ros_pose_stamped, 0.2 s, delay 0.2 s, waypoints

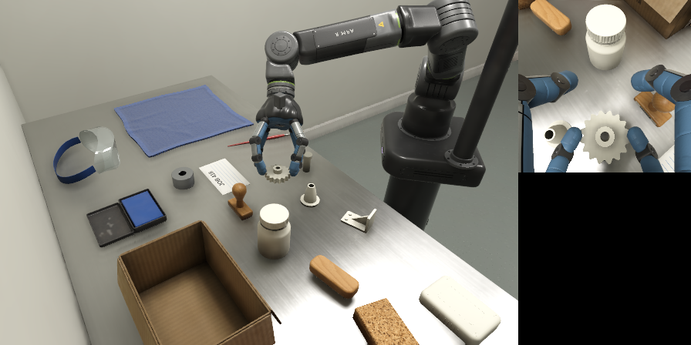R 413 520 108, -10 70 -71, 77 -40 -50, 74, tips 0 -45 147, 45 0 146, 1 45 146, -46 -1 146. Camera 314 1161 596, 17 -77 -61, -98 -21 -1
pose: {position: {x: 0.4128, y: 0.5202, z: 0.1085}, orientation: {x: -0.829, y: -0.410, z: -0.121, w: 0.361}}
gripper: {position: 0.0745}
thumb: {thumb_x: 0.0000, thumb_y: -0.0450, thumb_z: 0.1467}
index: {index_x: 0.0446, index_y: 0.0000, index_z: 0.1463}
middle: {middle_x: 0.0010, middle_y: 0.0455, middle_z: 0.1464}
ring: {ring_x: -0.0456, ring_y: -0.0007, ring_z: 0.1464}

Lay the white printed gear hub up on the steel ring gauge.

pose: {position: {x: 0.4854, y: 0.5037, z: 0.1090}, orientation: {x: -0.870, y: -0.313, z: -0.161, w: 0.345}}
gripper: {position: 0.0599}
thumb: {thumb_x: 0.0000, thumb_y: -0.0446, thumb_z: 0.1468}
index: {index_x: 0.0450, index_y: 0.0000, index_z: 0.1463}
middle: {middle_x: -0.0032, middle_y: 0.0391, middle_z: 0.1451}
ring: {ring_x: -0.0385, ring_y: 0.0043, ring_z: 0.1453}
